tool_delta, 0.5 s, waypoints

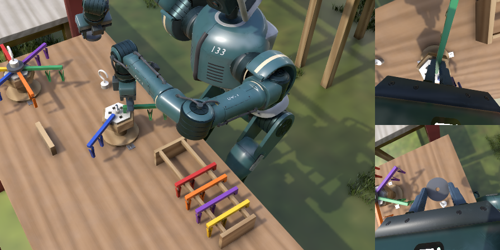R -323 915 1278, -22 85 47, 91 0 42, 52. L -171 980 986, 0 100 0, 7 0 -100, 11. Base. Camera 1892, 1 74 68, 100 -1 0

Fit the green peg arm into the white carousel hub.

R500500500500499500490 L500500514500500501489 B500500500
